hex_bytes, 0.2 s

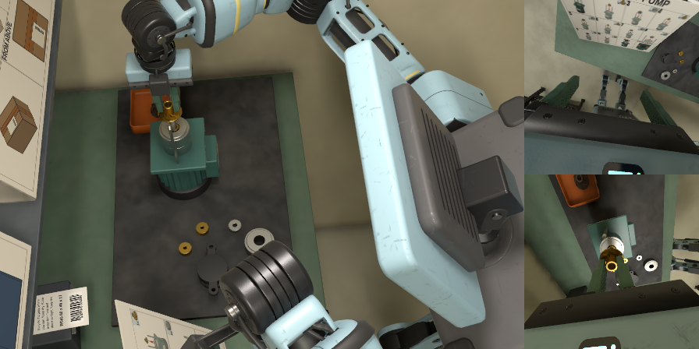R -214 1071 854, 0 100 0, 100 0 6, 19. L -20 877 302, 0 100 0, -22 0 98, 110. Base. Camera 1337, -3 84 54, 100 4 0

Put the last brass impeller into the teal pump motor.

813805863800800800EA4800800800800800800000800800800
